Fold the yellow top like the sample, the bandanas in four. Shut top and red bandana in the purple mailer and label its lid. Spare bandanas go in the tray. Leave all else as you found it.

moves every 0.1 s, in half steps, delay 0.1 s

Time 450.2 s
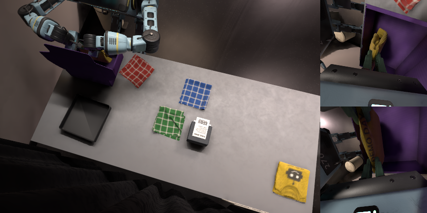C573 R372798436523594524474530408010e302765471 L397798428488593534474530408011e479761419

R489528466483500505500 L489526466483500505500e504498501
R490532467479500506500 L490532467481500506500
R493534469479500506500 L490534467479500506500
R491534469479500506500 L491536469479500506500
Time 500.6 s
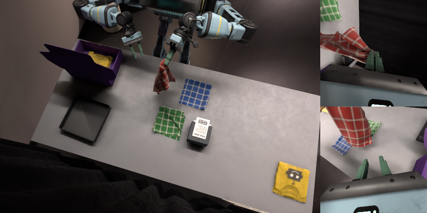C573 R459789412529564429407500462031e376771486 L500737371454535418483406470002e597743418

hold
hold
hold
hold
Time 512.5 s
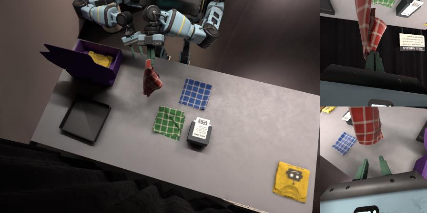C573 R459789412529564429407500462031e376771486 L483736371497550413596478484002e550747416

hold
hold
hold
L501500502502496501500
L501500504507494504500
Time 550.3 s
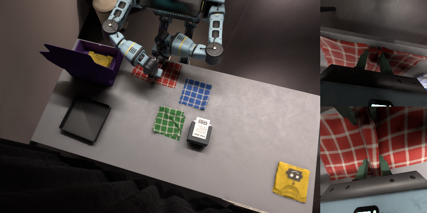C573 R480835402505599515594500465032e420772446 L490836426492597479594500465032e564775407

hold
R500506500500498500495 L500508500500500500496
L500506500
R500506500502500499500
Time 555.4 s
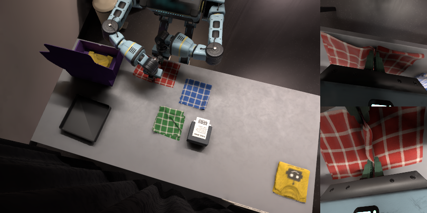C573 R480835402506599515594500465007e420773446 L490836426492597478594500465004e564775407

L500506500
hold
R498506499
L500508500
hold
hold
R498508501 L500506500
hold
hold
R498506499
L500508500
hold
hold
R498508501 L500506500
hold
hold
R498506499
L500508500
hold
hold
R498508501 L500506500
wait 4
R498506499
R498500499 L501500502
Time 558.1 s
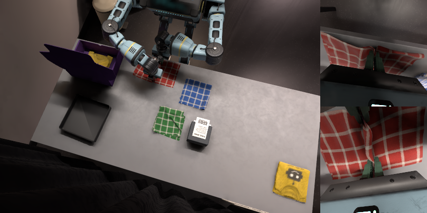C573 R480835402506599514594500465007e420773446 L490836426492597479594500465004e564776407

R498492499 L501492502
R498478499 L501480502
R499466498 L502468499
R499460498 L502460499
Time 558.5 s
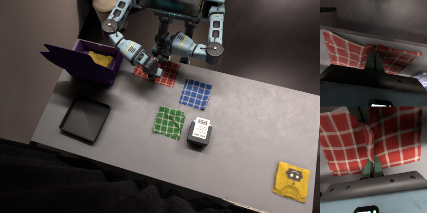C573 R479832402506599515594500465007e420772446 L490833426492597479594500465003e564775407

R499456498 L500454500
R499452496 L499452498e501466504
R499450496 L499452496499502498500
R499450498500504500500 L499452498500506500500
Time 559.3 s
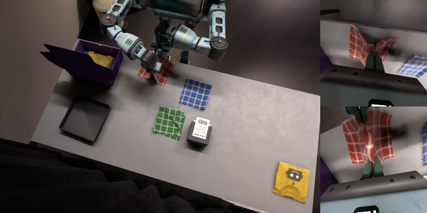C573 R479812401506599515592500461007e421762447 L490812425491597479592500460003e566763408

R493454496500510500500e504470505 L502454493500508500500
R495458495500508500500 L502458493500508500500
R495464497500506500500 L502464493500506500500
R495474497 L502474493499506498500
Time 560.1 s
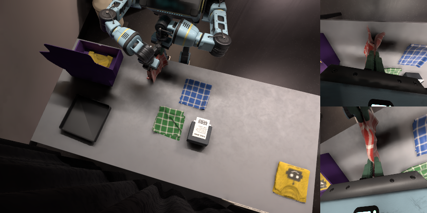C573 R477799400508599514588500453007e422754449 L491800423490597479588499453003e568757410

hold
hold
hold
hold
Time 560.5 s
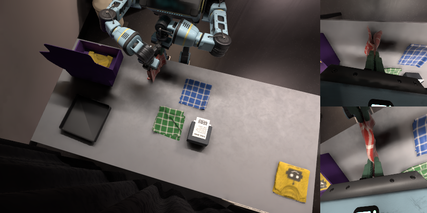C573 R477799400508599514588500453007e421754449 L491800423490597479588499453003e568757410

hold
hold
hold
hold
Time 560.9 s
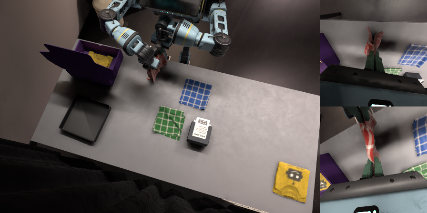C573 R477799400508599514588500453007e421754449 L491800423490597479588499453003e568757410

hold
hold
hold
hold
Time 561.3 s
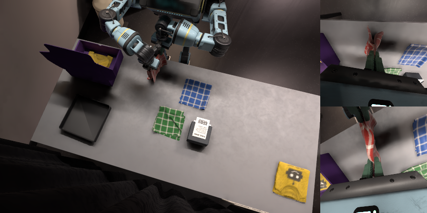C573 R477799400508599514588500453007e421754449 L491800423490597479588499453003e568757410

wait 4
R498494501498504501500 L501496498500504500500
R496490501498510501500 L505492495498510501500
R492484502496514499500 L506488492496516501500e513490503
R490480503494520500500 L508486490494520502500
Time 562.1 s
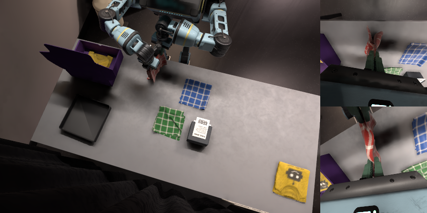C573 R477798400508599513587500450007e421754450 L491799422489597479587499450003e569757410

R488474503492524500500 L507482488492524500500
R490472503492528500500 L508480485492528500500
R489470505489530499500 L510478483492530500500
R489472505489532499500 L510480483490530501500
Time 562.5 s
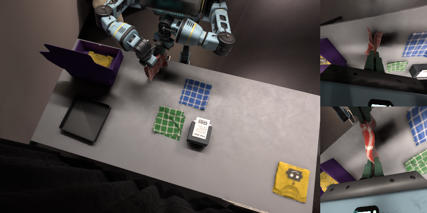C573 R475793401509599506577497436007e417750453 L493795419485596476576496435003e573756410

R488474503490532501500 L508478483490532501500
R490474503490532501500 L507478481490532501500
R493476504489530499495 L505480480489530499500
R493478504489530497500e484476523 L503480482487530497500
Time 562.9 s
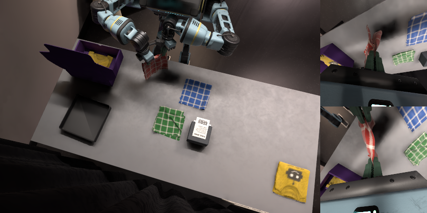C573 R472787402510599495559490420003e412746457 L494790416478594474559491420003e578756410

R492480502484528496500 L503478482484528496500
R495480504482526495500 L503480482482526495500
R497482503481526493500 L501480481482526495500e510484506
R497484503481526493500 L501480481481526493500
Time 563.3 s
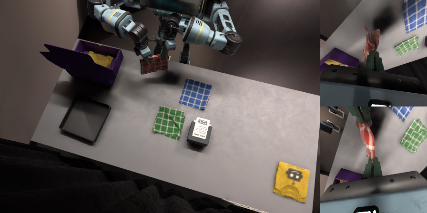C573 R471783403510598482541479411003e408741462 L495786412475591468540480411003e581755411

R495482505479526493500e476498519 L500480479479526493500
R495484505479526493500e477506515 L500482479479526493500
R497484505481526493500e481504514 L500482479480526495500
R497484505481526493500e484504511 L500480479480526495500
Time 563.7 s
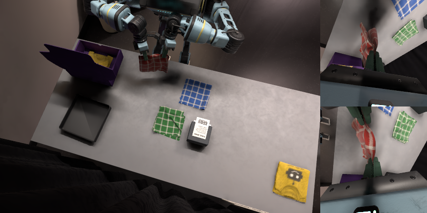C573 R470779404510593466521464409003e403740467 L495782407473588460521465409003e583752412

R499486504479526493500e486506508 L500480479479526493500
R497488505479526493500e489504507 L499482480479526493500
R499488504481526493500 L499484480482526495500
R499490504482524495500e497500503 L499484480482524495500
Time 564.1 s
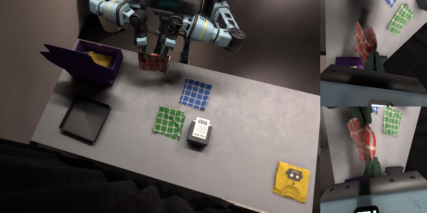C573 R470776405507587451501450413003e400741469 L495778403468582453501451413003e585751412

R501492504484522496500e499508496 L497486482484520494500
R499494502486518495500e501506496 L496488485486518495500
R499496502489514497500 L497490488489514497500
R501496502493510498500 L498492492491510498500
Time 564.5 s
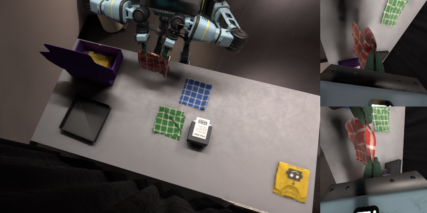C573 R469774405501580440486441421003e399742469 L495775399464578449485441420003e587752413

R502500501498506499500
hold
hold
hold
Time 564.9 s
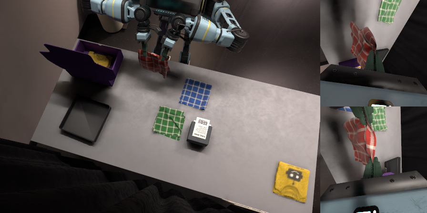C573 R470774406499578438481438423003e400741469 L495774398462577448481439423003e588751413

hold
B500498500
B500494500
B501491500
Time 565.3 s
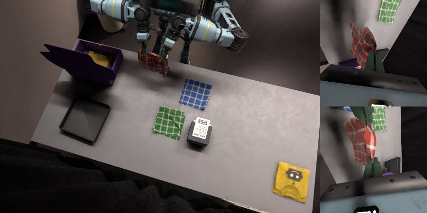C573 R470774406499578438481439423003e399741469 L494774398462577448481439423003e588751413

R496500501 B501487500
B501484500
B501481500
B501479499
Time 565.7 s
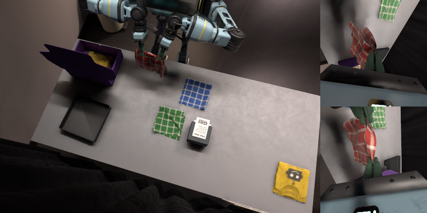C573 R464774407499578438481439423003e394741470 L489774399462577448481439423003e583751414

B501476499
B501473499
B501470500
B502468500
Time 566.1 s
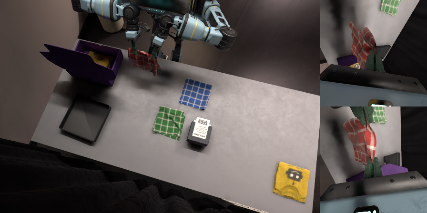C573 R454774409498578438481439423003e384741472 L479774401462577448481439423003e572751416

B502467500
B502465499
B502464499
B502462499
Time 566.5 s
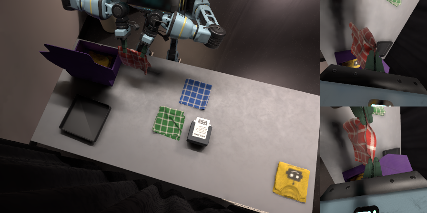C573 R440774412498578438481439423003e370741475 L465774405462577448481439423003e558751419

B502461499
B502461500
B502461500
B502461499
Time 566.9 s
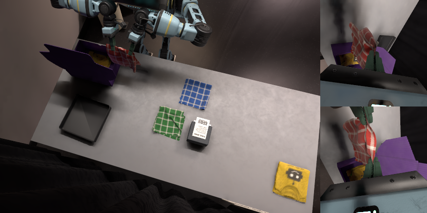C573 R423774416498578438481439424003e353741479 L448774408462577448481439423003e542751423

B502461499
B502462499
B502463500
B501464500
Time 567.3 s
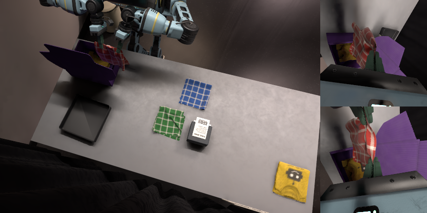C573 R406774420498578438480439424003e337741483 L431774412462577448481439423003e525751426

B501465499
B502467499
B502469499
B501472500
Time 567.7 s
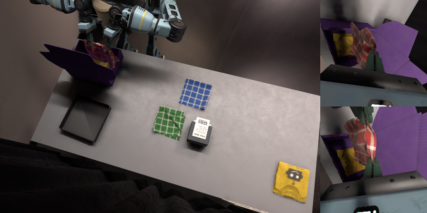C573 R391774424498578438480439424003e322741487 L416774416462577448480439424003e510751429

L502500499 B501474500
B501477500
B501480499
B501483499
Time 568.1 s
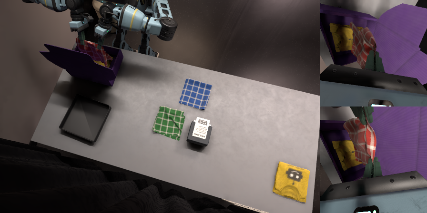C573 R380774426498578438480439424003e311741490 L405774418462577448480439424003e499751432

B501486500
B501489500
B500492500
hold
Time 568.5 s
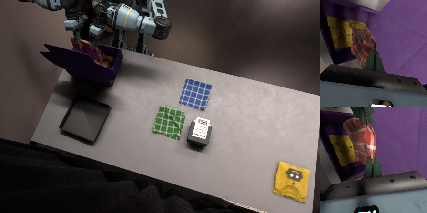C573 R374774428498578438480439424003e304741491 L399774420462577448480439424003e492751433

hold
hold
hold
hold
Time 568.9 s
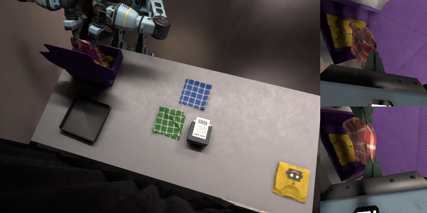C573 R373774428498578438480439424003e304741492 L398774420462577448480439424003e492751434

hold
hold
hold
hold
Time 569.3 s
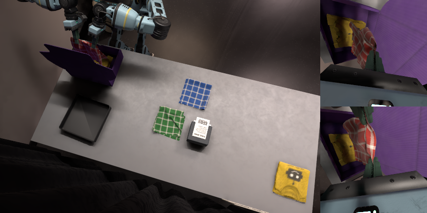C573 R373774428498578438480439424003e304741492 L398774420462577448480439424003e492751434

hold
hold
hold
hold
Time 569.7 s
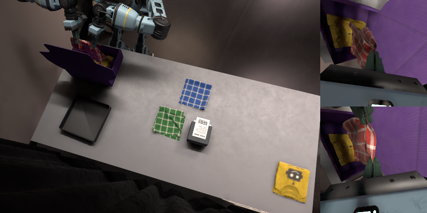C573 R373774428498578438480439424003e304741492 L398774420462577448480439424003e492751434

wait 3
R496500495498500501500 L496500495498500501500
R492500488494500502500 L492500488494500502500
R488502481492500502500 L488502481492500502500
R486504475488500503500 L487504477490500503500
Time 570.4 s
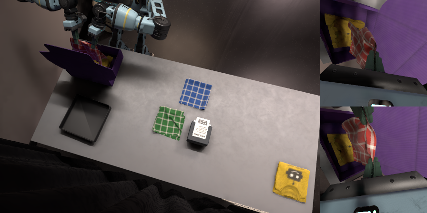C573 R372774427498577436481437425003e303742492 L397774419461575447481437425003e491752434

R485506469487500504500 L483506470487500504500
R482508468485500504500 L482508466483500505500
R482510466482500503500 L482510466483500505500
R484512465482500503500 L482512466483500505500
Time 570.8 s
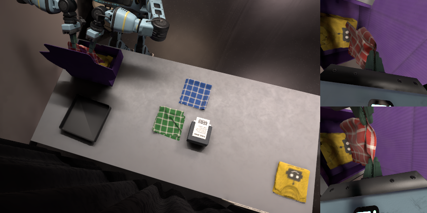C573 R369775420495571430483430431003e302744491 L394775412459569440482430431003e490754433

R484516465485500504500 L482514466485500504500
R484518465485500504500 L484516465487500504500
R486524467487500504500e494518495 L486524465487500506500
R487530468487500504500e496518495 L487530468487500506500
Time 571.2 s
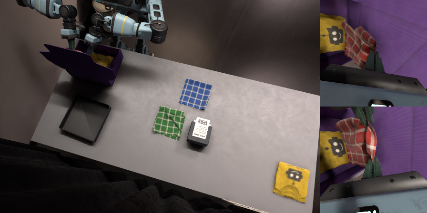C573 R365778413493562422485422440003e300748491 L390778405457561433484422439003e488758431

R493532477488500503500 L491534477488500503500
R496536487490500501500 L494534487490500503500e499520496
R499538496 L499538496e503516497
R499542502 L501540502498500501500
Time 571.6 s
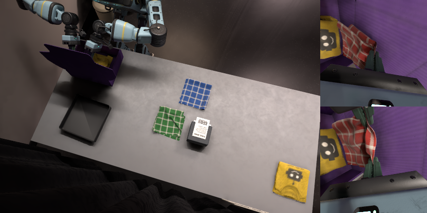C573 R363785408492555417487417446003e299753489 L388785400456554428487417446003e488763430

R504536513 L504538513
R507534525 L507534525
R508522535502500499500 L511522532504500499500
R511516538506500498500 L513516538506500498500
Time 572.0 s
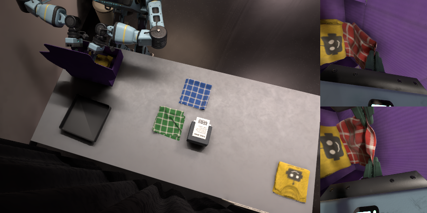C573 R364793410492554416487416447003e299757488 L389793402455553428487416447003e489767430

R511512538508500498500 L512514540506500498500
R511514538508500500500 L511514538508500498500
R509518539512500499500 L511516537512500497500
R511522537513500496500e501494502 L510520535513500496500e498494501
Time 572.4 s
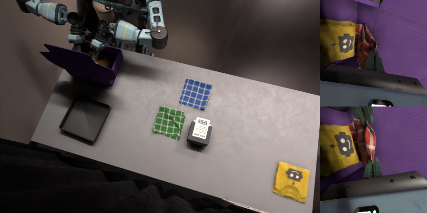C573 R366797418493558419486419443003e298757489 L391796411456557430486419443003e489768430

R509524533515502496500 L510526535515500496500
R509526533515500496500 L509528533515500494500
R509528531515500496500 L509530531515500494500
R506530529515500496500 L508530529515500496500
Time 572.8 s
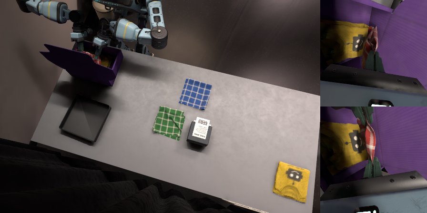C573 R368802426494567426484426435003e298757489 L393802418458565437483426435003e489768430

R508532527517500495500 L508530527517500495500
R508532527519500494500 L507534525519500494500
R507534525519500494500 L507536525519500494500
R507536523519500494500 L507536523519500494500
